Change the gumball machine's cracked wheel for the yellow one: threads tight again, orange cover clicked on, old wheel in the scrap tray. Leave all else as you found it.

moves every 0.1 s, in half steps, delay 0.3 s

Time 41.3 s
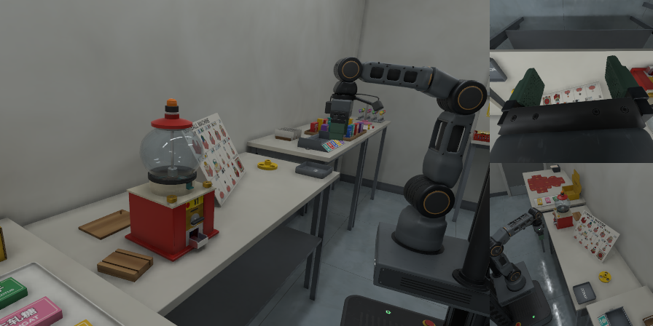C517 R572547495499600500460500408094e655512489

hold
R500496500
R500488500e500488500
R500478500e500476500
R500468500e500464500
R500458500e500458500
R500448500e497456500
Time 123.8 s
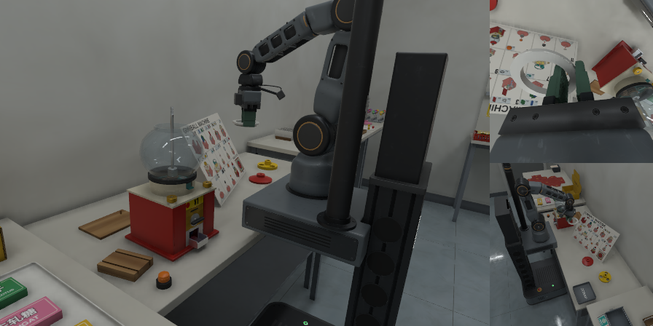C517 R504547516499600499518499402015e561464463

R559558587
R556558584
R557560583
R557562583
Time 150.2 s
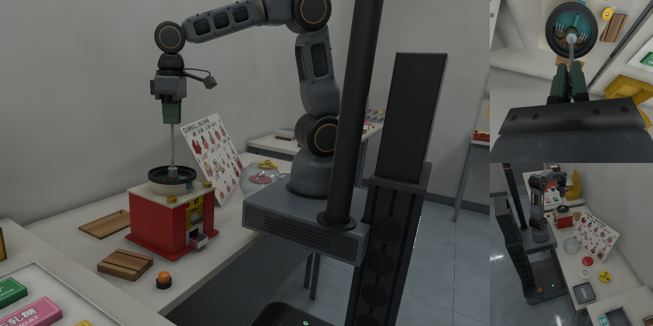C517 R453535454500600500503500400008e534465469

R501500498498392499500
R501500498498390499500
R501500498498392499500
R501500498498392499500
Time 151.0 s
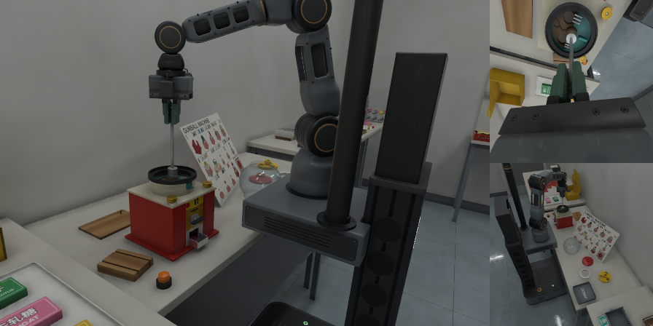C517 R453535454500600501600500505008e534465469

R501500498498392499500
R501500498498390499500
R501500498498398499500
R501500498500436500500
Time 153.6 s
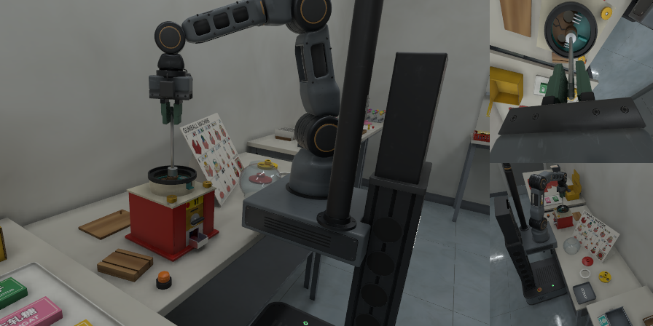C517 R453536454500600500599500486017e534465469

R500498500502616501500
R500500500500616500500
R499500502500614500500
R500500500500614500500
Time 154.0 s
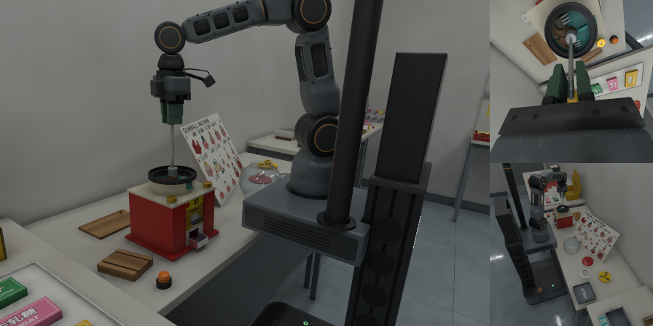C517 R453536454500600500556500417017e534465469

R500500500500614500500
R500500500500616500500
R500500500503616500500
R500500500503616500500
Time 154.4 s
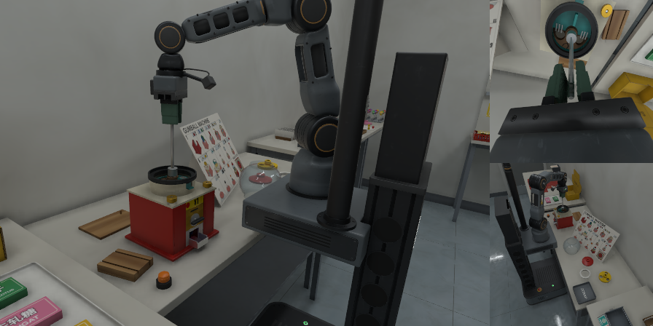C517 R453535454500600500476500403017e534465469

R500500500500614500500
R502498501500614500500
R500498500502616501500
R500500500502614501500
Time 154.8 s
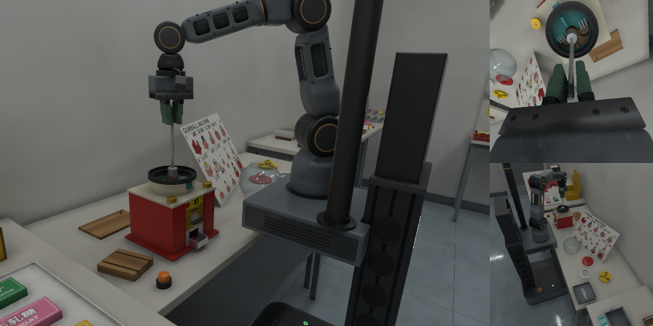C517 R453536454500600500412500453017e533465469

R500500500500614500500
R500500500500614500500
R500500500502616501500
R500500500502588501500
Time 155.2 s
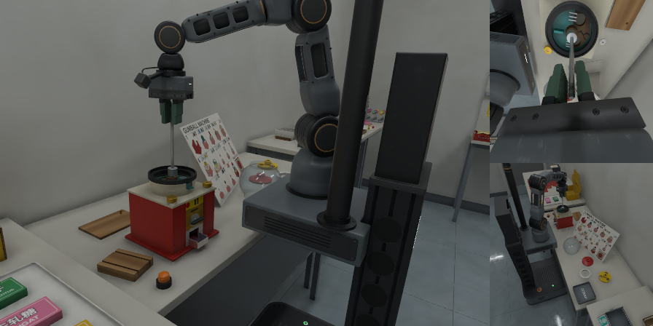C517 R453535454500600500406500535017e534465469

R500500500500544500500
R500500500500512500500
hold
R500500500500500500484
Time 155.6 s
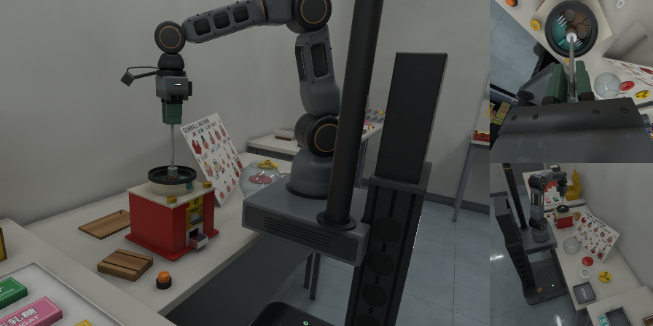C517 R453535454500600500457500590017e534465469

hold
hold
hold
hold
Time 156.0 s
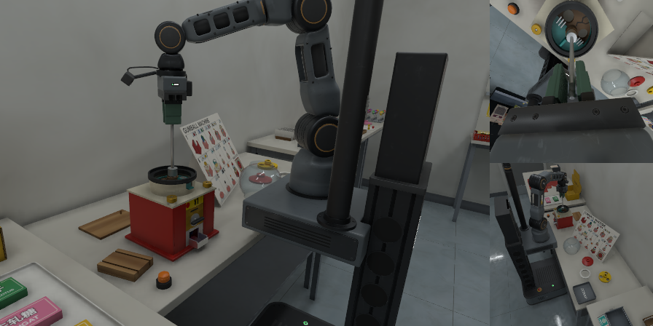C517 R453536454500600500462500592017e534465469

hold
R501500498500474500500
R501500498500430500500
R501500498498398499500
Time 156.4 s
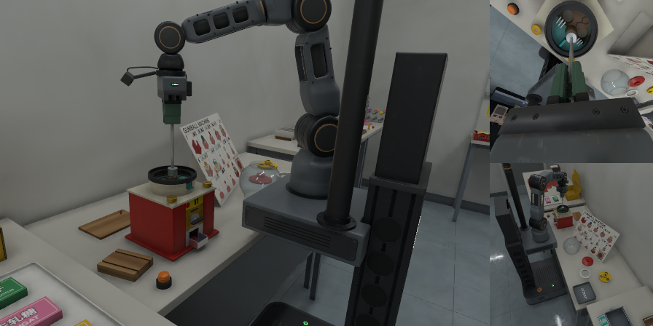C517 R453536454500600500462500592008e533465469

R501500498498386499500
R501500498498384499500
R501500498498386499500
R501500498498386499500
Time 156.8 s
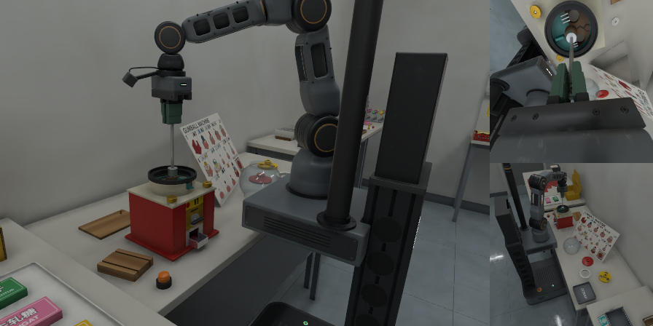C517 R453536454500600500420500560007e534465469

R501500498498386499500
R501500498498384499500
R501500498497384498500
R501500498498386496500
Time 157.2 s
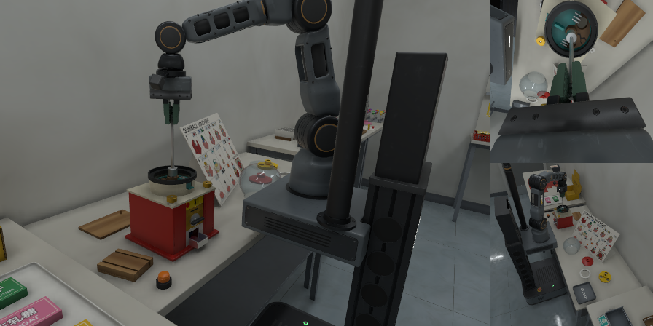C517 R453535454499600500402499481007e534465469

R501500498500386497500
R501500498498386499500
R501500498498386499500
R501500498498386499500
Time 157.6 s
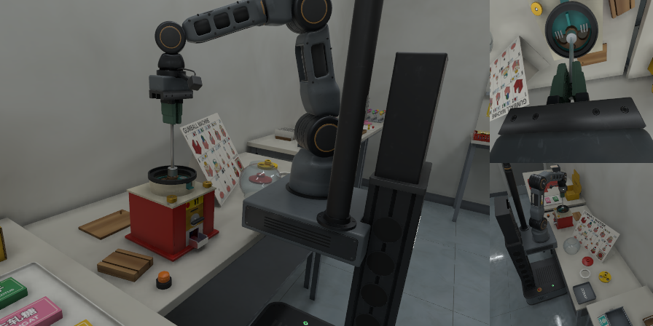C517 R453535454500600500449500414007e534465469

R500500500500386497500
R500500500500386497500
R500500500498386499500
R501500498498384499500
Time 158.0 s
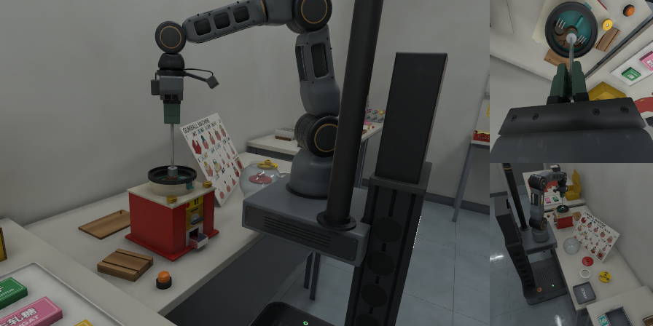C517 R453535454499600500530500404007e534465469

R501500498498384499500
R501500498498386499500
R501500498498386499500
R501500498498384499500
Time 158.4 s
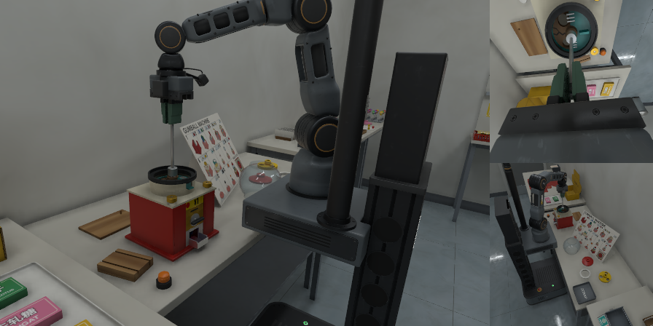C517 R453535454500600500591500458007e534465469

R501500498498384499500
R501500498498384499500
R501500498498386499500
R501500498500386497500
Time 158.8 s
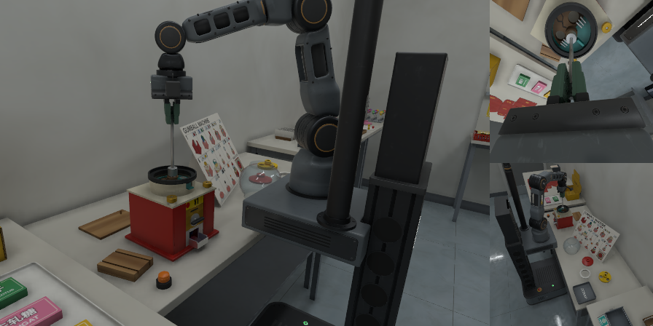C517 R453535454499600500592500539007e534465469

R501500498500384497500
R501502498500410497500
R501502498500456497500
hold
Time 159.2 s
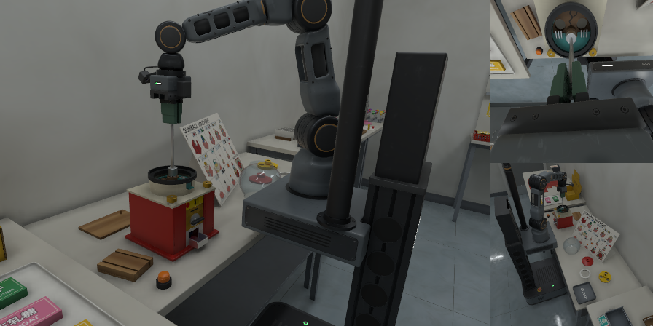C517 R453535454499600500532500595007e534465469

hold
R501502498500500500510
R501502498500500500509
hold
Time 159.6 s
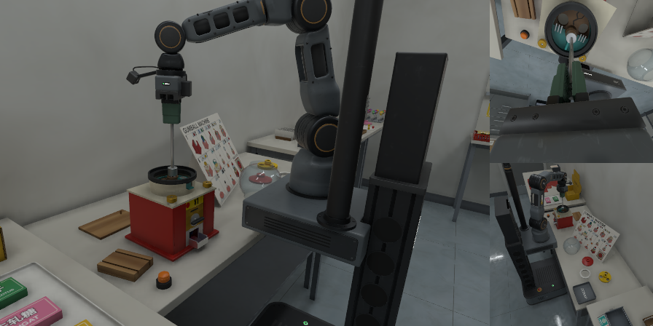C517 R453535454499600500502500600007e534465469

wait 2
R500500500
R500500503501508498500
R500500503501548498500
R500500500500590500500
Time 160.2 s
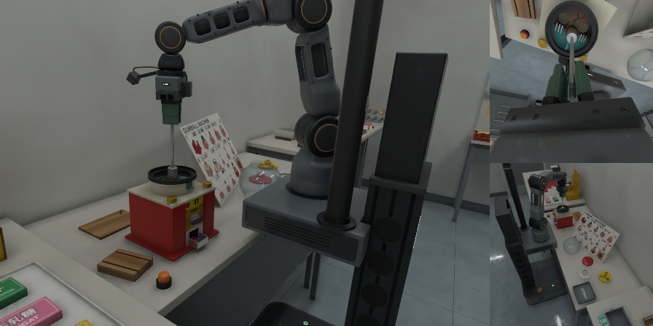C517 R453536453499600500502500600016e534465469

R500498500500612500500
R500498500500614500500
R500500500502614501500
R500500500502616501500
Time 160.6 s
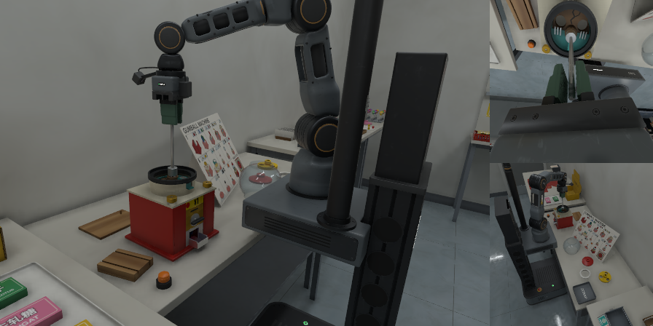C517 R453536454500600500534500594016e533465469

R500500500500614500500
R500500500500614500500
R500500500500614500500
R500500500500614500500
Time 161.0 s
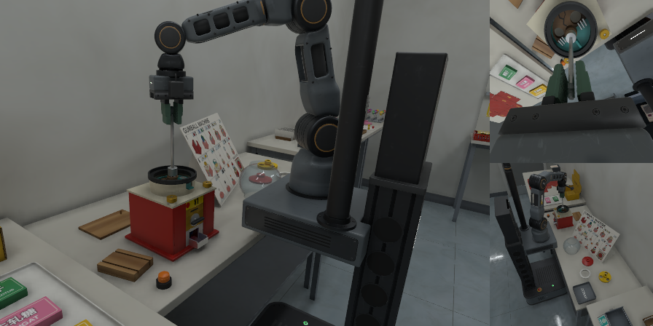C517 R453535454500600500593500537016e534465469

R500500500501614498500
R500500500501616498500
R500500500502614501500
R500500500502616501500
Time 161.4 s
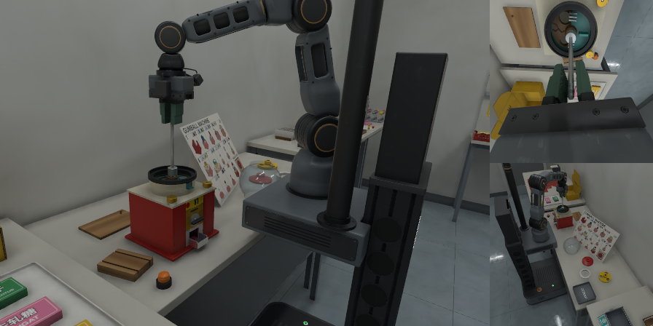C517 R453535454500600499590500457016e534465469

R500500500500616500500
R500500500500616500500
R502500501500614500500
R500500500500614500500
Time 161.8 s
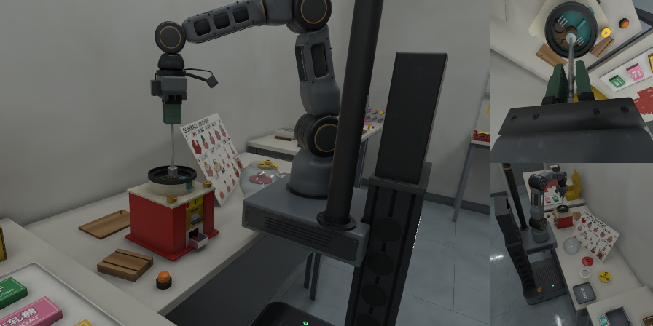C517 R453535454500600500528500404016e534465469

R500500500501616498500
R500500500501616498500
R500498500502614501500
R500498500502614501500
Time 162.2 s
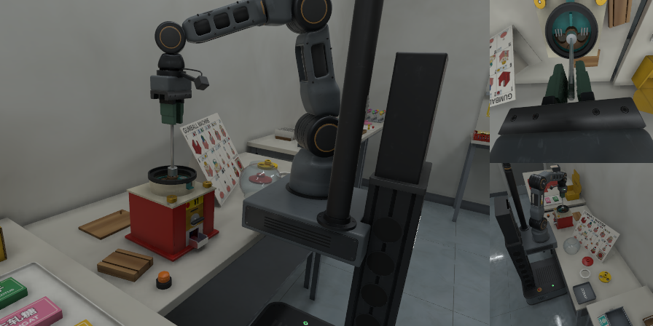C517 R453536454500600499447499415016e534465469

R500500500500614500500
R500500500500616500500
R500500500502614501500
R500500500502614501500
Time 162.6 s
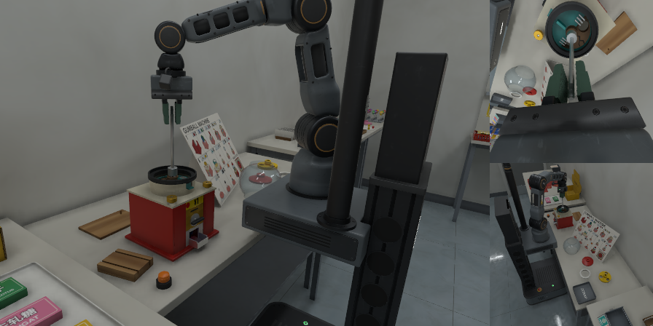C517 R453535454500600500402500482016e534465469

R500500500500616500500
R502500501500606500500
R500500500500568500500
R500500500500526500500
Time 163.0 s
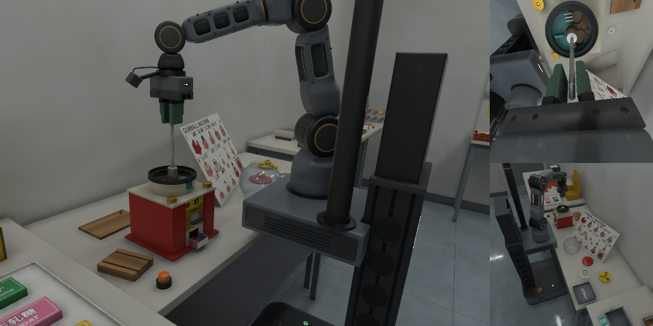C517 R453535453500600500421500562016e534465469

hold
R500500500500500500484
hold
R500500500
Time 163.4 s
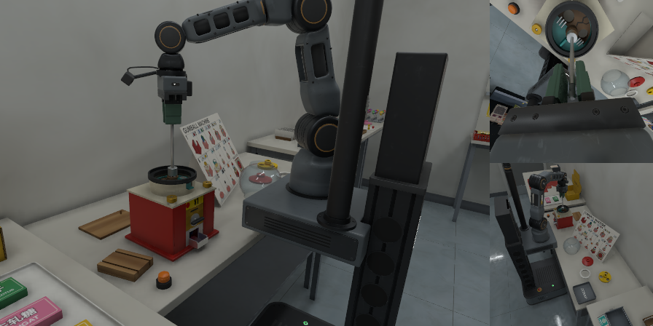C517 R453535453500600500462500592016e534465469

hold
hold
hold
R501500498500492500500
R501500498500452500500
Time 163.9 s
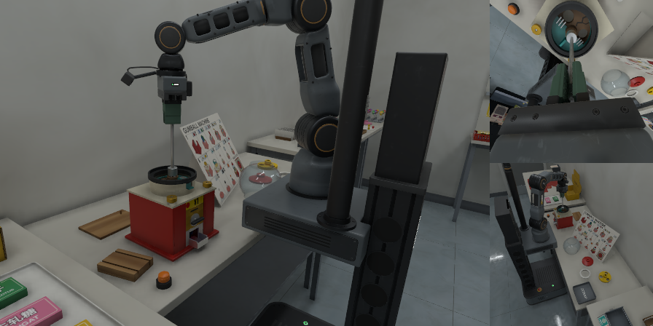C517 R453536454500600500462500592008e534465469

R501500498500412500500
R501500498498390499500
R501500498498384499500
R501500498498384499500
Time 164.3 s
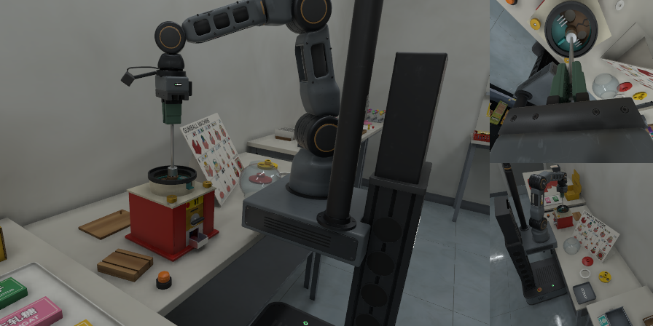C517 R453536454500600500442500581008e534465469

R501500498498386499500
R501500498498386499500
R501500498498386499500
R501500498498384499500
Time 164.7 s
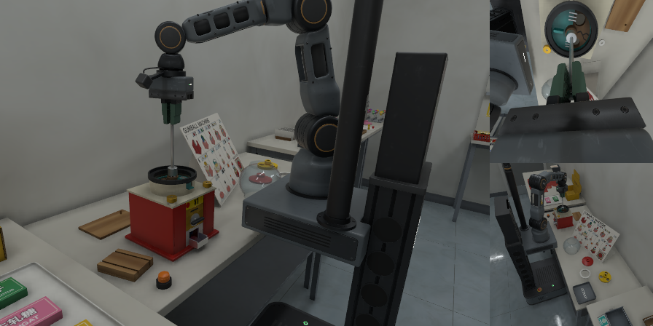C517 R453535454499600500401499512008e534465469

R501500498500384497500
R501500498500384497500
R501500498500386497500
R501500498500384497500
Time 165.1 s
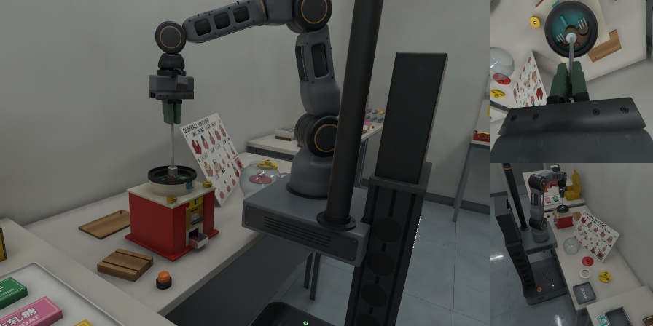C517 R453535454499600500425499434008e534465469

R501500498500384497500
R501500498500386497500
R500500500500386497500
R500500500500386497500
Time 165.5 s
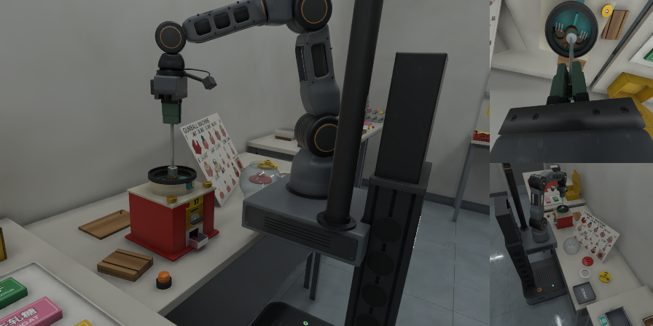C517 R453535454499600500499500400008e534465469

R501500498498384499500
R501500498498384499500
R501500498498384499500
R501500498498384499500
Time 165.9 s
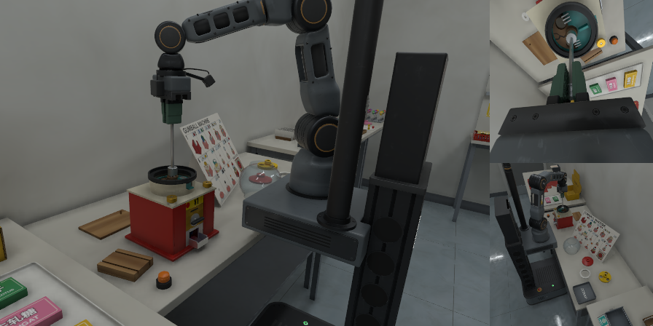C517 R453535454500600500573500432008e534465469

R501500498498386499500
R501500498498386499500
R501500498498386499500
R501500498498384499500
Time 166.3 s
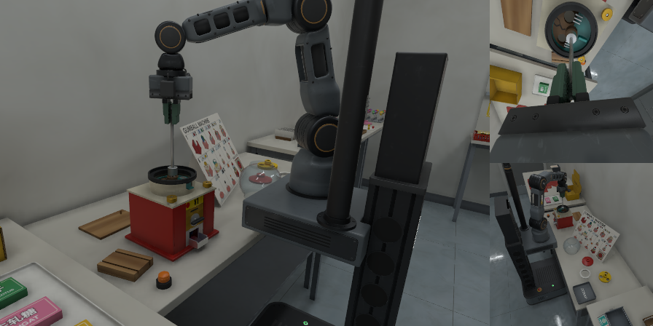C517 R453535454499600500600501509008e534465469

R501502498500386497500
R501502498500386497500
R501502498500392497500
R501502498500432497500
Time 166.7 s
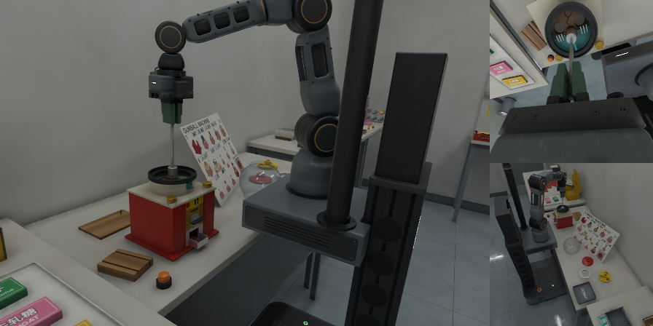C517 R453535454499600500560500580008e534465469

hold
hold
hold
R501502498500500500510
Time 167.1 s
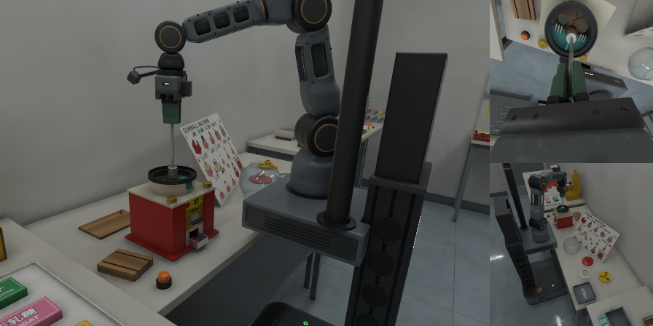C517 R453535454499600500503500600008e534465469

R501502498500500500509
hold
hold
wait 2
R499500502501526498500
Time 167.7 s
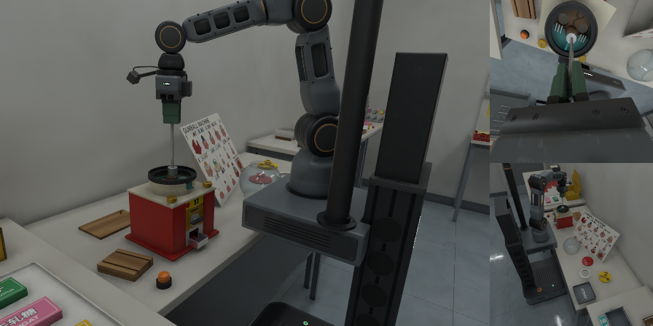C517 R453535454499600500502500600008e534465469

R499498502501570498500
R499498502500602500500
R502500501500614500500
R502500501500614500500
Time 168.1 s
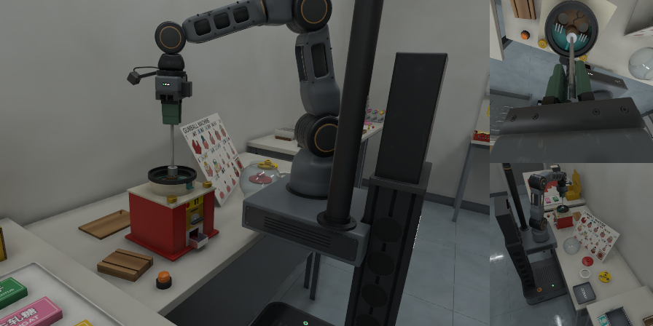C517 R453536453500600500509500600017e534465469

R500500500502616501500
R500500500502616501500
R500500500500614500500
R500500500500616500500
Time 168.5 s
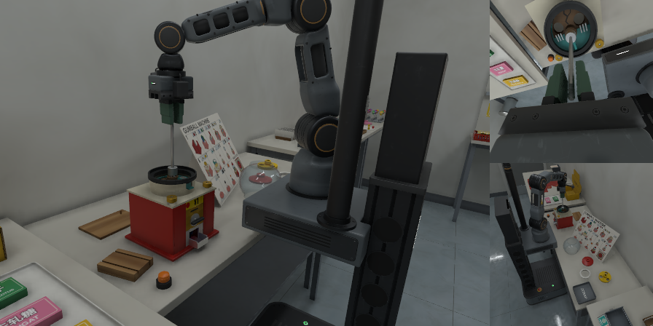C517 R453536454500600500576500565017e533465469

R500500500501616498500
R500500500501614498500
R500500500502614501500
R500500500502614501500
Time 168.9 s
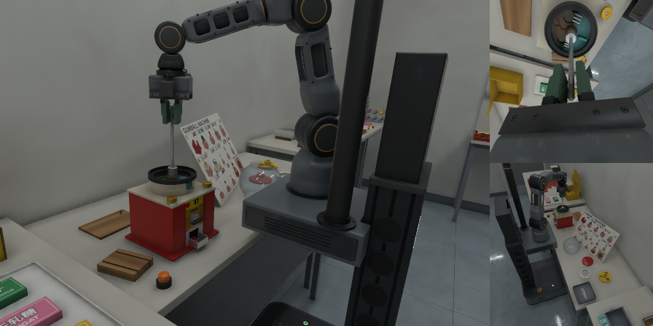C517 R453535454500600500599500486017e534465469

R501500498500616500500
R500500500500616500500
R500500500500616500500
R500498500500616500500
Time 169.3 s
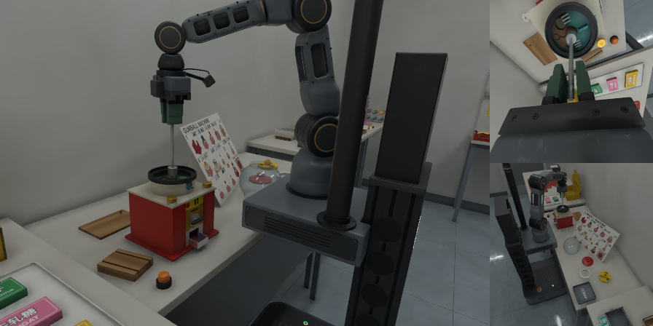C517 R453535454500600500556500417017e534465469

R500500500501614498500
R500500500503614500500
R500500500502614501500
R500500500502614501500
